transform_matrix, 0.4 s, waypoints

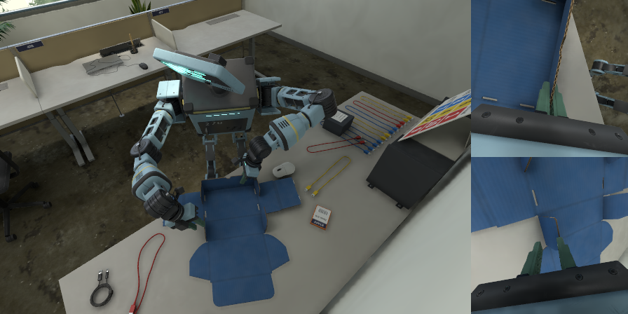R 683 -130 76, -3 46 -89, -4 89 46, 28. L 474 62 46, 4 -35 -93, -100 -4 -3, 3. Base. Camera 1103 3 912, -67 3 -74, 9 99 -4
right matrix: -0.999 -0.040 -0.026 0.683 -0.048 0.888 0.458 -0.130 0.005 0.459 -0.889 0.076; gripper: 0.028
left matrix: 0.024 -0.999 0.038 0.474 -0.934 -0.036 -0.354 0.062 0.355 -0.027 -0.934 0.046; gripper: 0.003
base: 0.000 0.000 0.000

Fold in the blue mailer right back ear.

right matrix: -0.999 -0.046 -0.010 0.689 -0.047 0.991 0.124 -0.123 0.004 0.124 -0.992 0.076; gripper: 0.030
left matrix: 0.025 -0.999 0.033 0.474 -0.932 -0.035 -0.360 0.063 0.361 -0.022 -0.932 0.045; gripper: 0.000
